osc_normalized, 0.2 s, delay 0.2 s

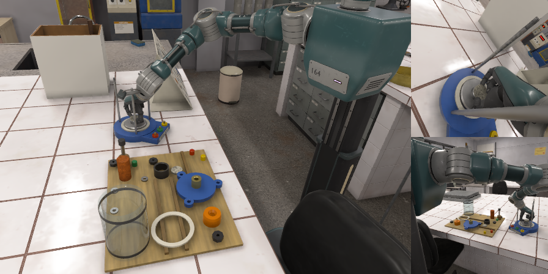R 515 -491 50, -1 0 -100, 25 -97 0, 20, tips 17 23 106, 17 70 107, 6 45 63, -10 42 56, -22 41 51. Base. Camera 785 511 644, -43 -72 -55, -87 49 4

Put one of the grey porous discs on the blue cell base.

[0.000, 0.000, 0.000, 0.000, 0.000, 0.000, 0.50, 0.000, -0.016, -0.002, 0.001, 0.008, 0.001, 0.000, 0.000, 0.000, 0.000, 0.000, 0.000, 0.000, 0.000, 0.000, 0.000, 0.000, 0.000]
